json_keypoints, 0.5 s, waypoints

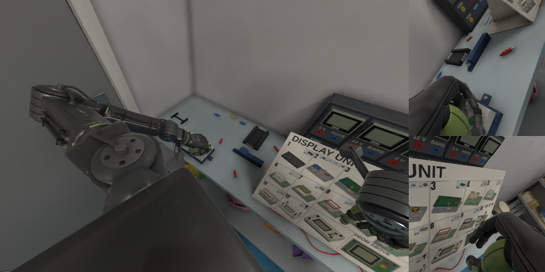R 403 -101 202, 0 0 -100, 76 -65 0, 19, tips 15 30 124, 24 64 125, 6 64 125, -10 41 66, -22 39 59. L 277 371 40, 8 1 -100, -93 36 -7, 1, tips 18 -34 106, 19 -57 107, 6 -44 65, -10 -42 58, -21 -41 53. Base. Head 53 49. Camera 67 65 597, 39 53 -75, 80 -60 0
{"right": {"points": [403.1, -101.4, 322.4, 388.5, -88.3, 202.4, 417.9, -113.5, 202.3], "thumb": [14.7, 29.9, 124.1], "index": [24.0, 63.7, 125.5], "middle": [6.5, 63.6, 125.5], "ring": [-9.9, 40.5, 66.0], "little": [-21.5, 39.0, 59.5]}, "left": {"points": [267.8, 369.7, 160.1, 267.5, 374.4, 39.7, 287.3, 366.7, 41.2], "thumb": [17.6, -34.3, 105.6], "index": [19.0, -57.4, 107.0], "middle": [6.2, -43.9, 65.4], "ring": [-10.2, -42.0, 57.9], "little": [-21.4, -40.6, 52.7]}, "base": [0.0, 0.0, 0.000], "head": [0.931, 0.849]}

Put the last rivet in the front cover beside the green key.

{"right": {"points": [403.4, -101.4, 322.2, 389.0, -88.3, 202.3, 418.0, -113.2, 202.2], "thumb": [14.5, 30.0, 124.1], "index": [23.9, 63.9, 125.5], "ring": [-9.9, 40.4, 65.9], "little": [-21.3, 38.9, 58.6]}, "left": {"points": [267.4, 370.1, 155.6, 267.2, 374.7, 35.2, 286.1, 367.4, 36.6], "thumb": [17.7, -36.8, 104.8], "index": [19.4, -54.1, 105.7], "middle": [6.2, -43.9, 65.5], "ring": [-10.2, -42.0, 58.9], "little": [-21.0, -40.6, 52.8]}, "base": [0.0, -0.1, 0.000], "head": [0.929, 0.848]}
